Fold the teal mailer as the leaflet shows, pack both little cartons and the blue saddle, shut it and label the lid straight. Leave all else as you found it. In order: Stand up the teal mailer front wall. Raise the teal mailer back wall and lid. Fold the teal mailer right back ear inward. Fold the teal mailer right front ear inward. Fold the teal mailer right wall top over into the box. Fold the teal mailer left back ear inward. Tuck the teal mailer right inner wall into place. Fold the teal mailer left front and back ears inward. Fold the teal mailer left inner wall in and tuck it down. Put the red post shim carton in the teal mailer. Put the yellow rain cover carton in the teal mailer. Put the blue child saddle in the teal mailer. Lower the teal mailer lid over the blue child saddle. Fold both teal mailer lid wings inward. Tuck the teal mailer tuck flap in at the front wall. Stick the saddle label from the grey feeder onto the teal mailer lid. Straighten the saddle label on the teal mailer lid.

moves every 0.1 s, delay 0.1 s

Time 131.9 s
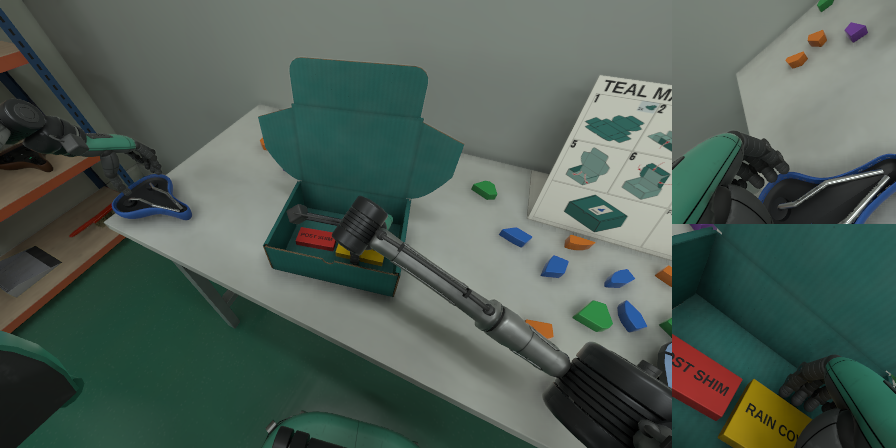C550 R509624340500600500526500597068t515505624i521588626m504588625r488589622l473590608e570589265 L384606379500600500456500410066t515493624i521413626m504413625r488412622l473411609e383551275 E513543

R498446494e501486515 L497518498
R501448492t500503500i500498500m500498500r500498500l500498501 L498516499
R516456487501497500500t500506500i500497500 L500513499
R533468482502495499500t499502500i500499500l500496501 L501511499
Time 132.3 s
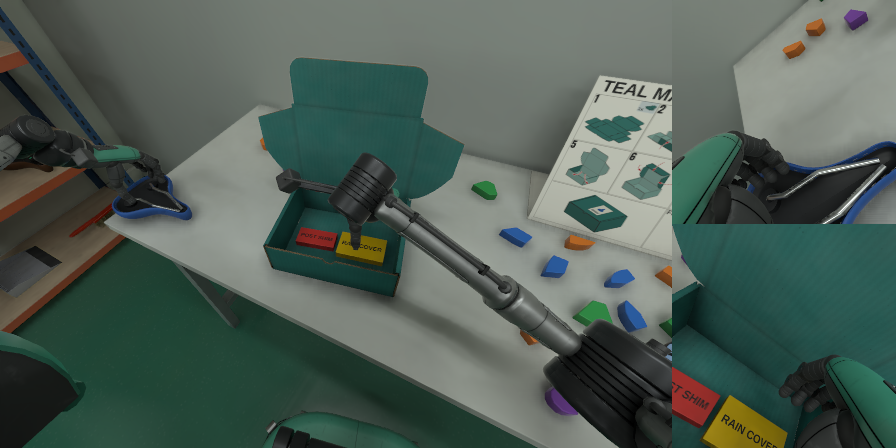C550 R509603337500600501526500597066t516506624i521587626m504587625r488588622l473590609e570584269 L383613378501600500458500409066t515493624i521413626m504413625r488412622l473411609e383553275 E513543

R548482478502494499500t499502500i500499500r500497500l500496500 L501509499
R555492476502493499500t500509500i500495500m500497500r500494500l500495500 L501507500
R558497475503492499500t500504500m500495500r500496500l499498500e558496457 L500504500
R558498475503492499500t500504500i500495500m500495500r500495500l499496500e558489451 Lt500497500i500501500m500503500r500502500l499501500
